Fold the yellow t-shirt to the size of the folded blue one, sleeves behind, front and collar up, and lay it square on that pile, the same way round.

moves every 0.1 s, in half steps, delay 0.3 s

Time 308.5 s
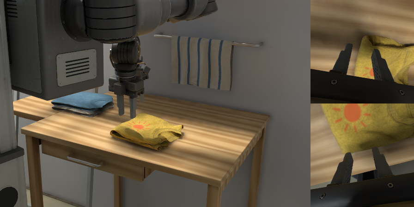C518 R477607553504600508583501444038e527512535 L485608596517599500582486444037e422516617

R475522515497498495500 L506518492500500503500
R478530511498500496500 L505522494499500504500
R484530510498500496500 L505520494
R491518505 L503512497
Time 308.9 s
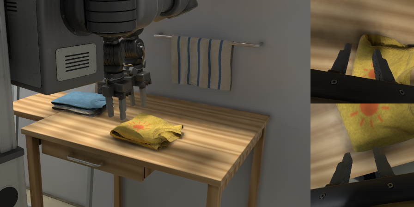C518 R469611557508600505583496445041e514511542 L486612594512599500583490445040e427518614

L500504500
R500500500
hold
hold
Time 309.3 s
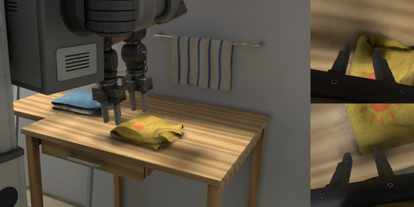C518 R465616559511599503583493445041e508515545 L487616593510599500583491445040e429520612

hold
hold
R501500498
hold
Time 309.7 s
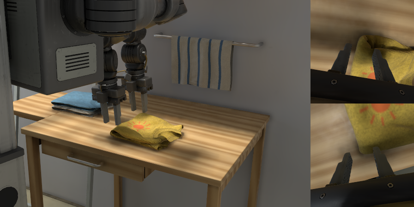C518 R466616559511599503583493445041e508516545 L487617593511599500583491445040e429520612

hold
hold
R498506499 L498506499
R498512499 L498512499
R500518497 L498520499
